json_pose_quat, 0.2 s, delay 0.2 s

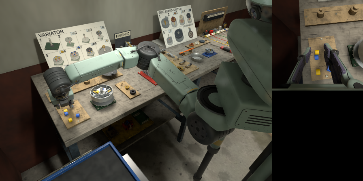R 823 -104 906, 34 -39 -86, -76 -65 0, 39. Base. Camera 405 413 1449, 13 -78 -62, -98 -18 2
{"arm": {"position": [0.823, -0.104, 0.906], "rotation": [0.112, 0.876, -0.401, 0.243], "gripper": 0.039}, "base": [0.000, 0.000, 0.000]}

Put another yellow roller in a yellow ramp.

{"arm": {"position": [0.822, -0.103, 0.882], "rotation": [0.110, 0.878, -0.397, 0.243], "gripper": 0.020}}
